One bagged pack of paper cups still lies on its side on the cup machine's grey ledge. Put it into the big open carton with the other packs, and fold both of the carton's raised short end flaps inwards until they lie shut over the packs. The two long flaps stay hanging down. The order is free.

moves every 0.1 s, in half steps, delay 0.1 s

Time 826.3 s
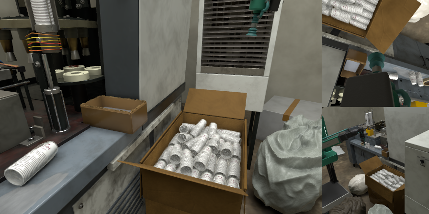C521 R554502370491599506524508403040e570461347

hold
R500506500
R500518500e500518500
R500534500e500534500
R500546500e500546500
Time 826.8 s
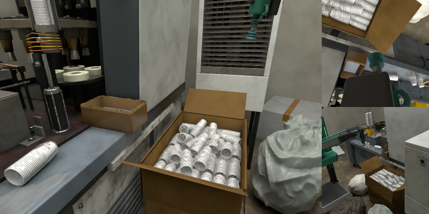C521 R554505371491599506524508403040e570463347

R500550500e500550500
R500550500e501548498
R500544500e500544500
R500536500e500538500
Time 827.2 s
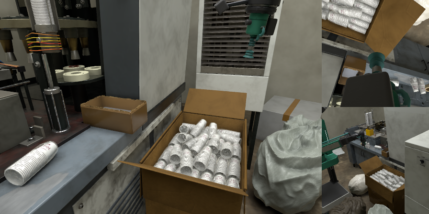C521 R554516370491599506524508403040e570473347

R500520500e500522500
hold
hold
hold
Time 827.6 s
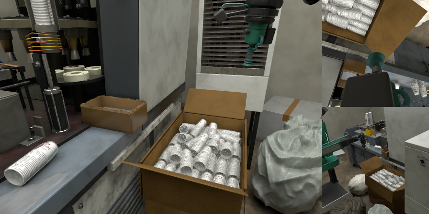C521 R554520371491599506524508403040e570479347

hold
hold
R484504495501498505500
R464510491505494512500
R437518484510490519500
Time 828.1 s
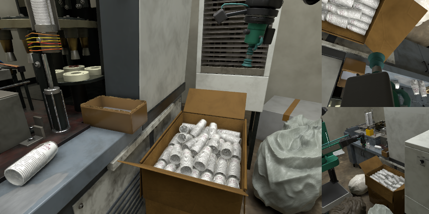C521 R554520370490599506524508403040e570479346

R419522481513486526500
R405524477513486529500
R403526476515486530500
R403526476516486528500
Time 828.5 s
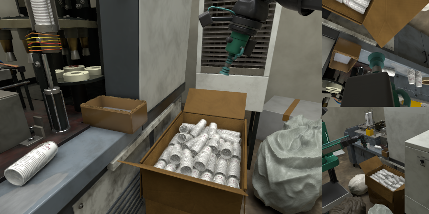C521 R536525366471595512530521407040e563485340

R401526475517484526500
R403524476515486525500
R401526475514486524500
R403526476515486522500
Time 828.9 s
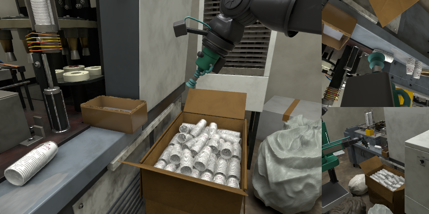C521 R514530361452585519534539414040e553493332

R402526478513488521500
R403526476512488519500
R401526475513488517500
R405524477510488515500
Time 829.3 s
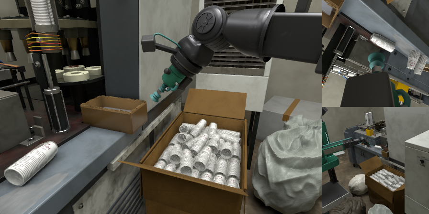C521 R492536355437575522535552422040e541502327

R403526476509488512500
R403526476508488509500
R401526475507488508500
R400528477506488506500
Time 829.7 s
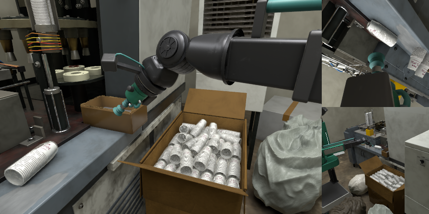C521 R471542350429567521537561430040e525510324

R402530478504490505500
R403532481504490505500
R406534483506488506500
R409544486506488506500
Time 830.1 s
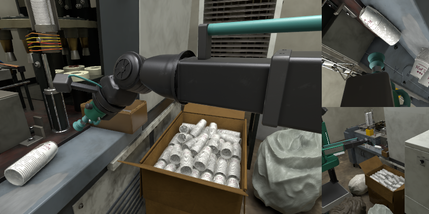C521 R452548346425564518539565435040e507517323

R418550494506490506500
R438544499504492505500
R464532502502494504500
R485518503
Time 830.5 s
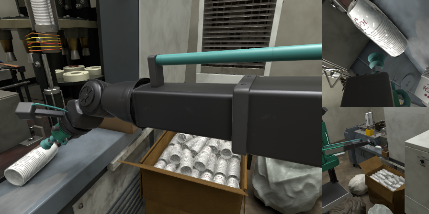C521 R433558343421560515541569441040e491527324

hold
hold
hold
R495508501500500500460
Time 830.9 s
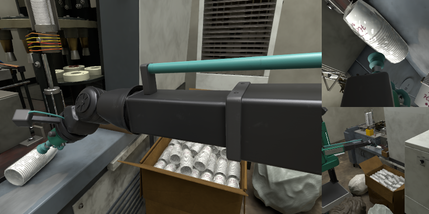C521 R430561344420559514542570442040e490530325

R490518506
R488522505
R489518503
R492514502
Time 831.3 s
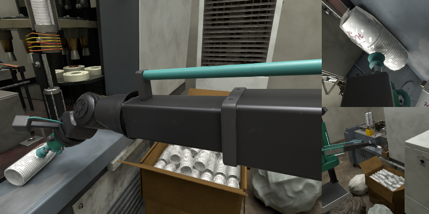C521 R428564345420559514542570442000e488532325

R495512501
R496508500
R496506500
hold
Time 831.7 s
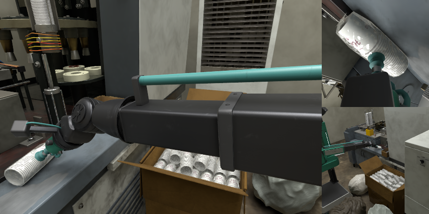C521 R426567345420558514542570442000e486535326

hold
R503482499498502499500
R511460497499502497500
R534446490499504497500
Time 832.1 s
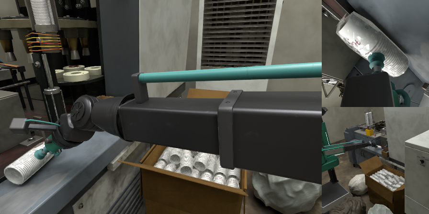C521 R427564345421559514541570442000e486534326

R557446485499506495500
R582458490499506495500
R598476499499506495500
R602496520499508495500
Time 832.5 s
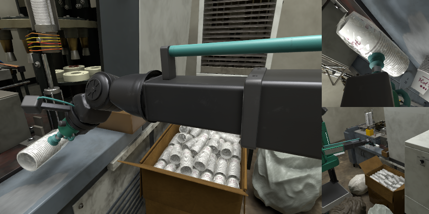C521 R441554343423562517542568439000e497523322

R601510538499508495500
R597516544499506495500
R596516546499506495500
R596516546499508495500
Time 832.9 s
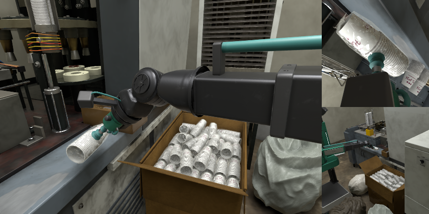C521 R463556350427565520541565436000e516523325

R597518547499508495500
R591520550500506493500
R585522556498506492500
R579526567498506492500
